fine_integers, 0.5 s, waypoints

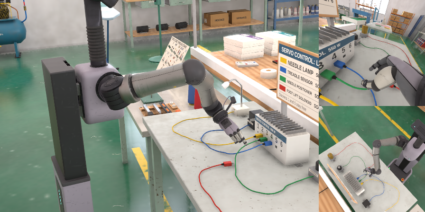R 542 -245 75, 55 -13 -83, -23 -97 0, 19, tips 12 17 104, 12 61 106, 5 37 61, -8 34 55. Base. Camera -332 -1651 820, 33 88 -34, 93 -37 -6
54226,-24527,7483,29212,-3431,9038,1922,1233,1748,10423,1241,6148,10575,537,3713,6101,-850,3363,5514,0,0,0

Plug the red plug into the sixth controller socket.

44010,-27015,4783,28951,-3900,9225,1912,1262,1771,10419,1237,6128,10571,537,3714,6185,-849,3363,5526,13,1,4
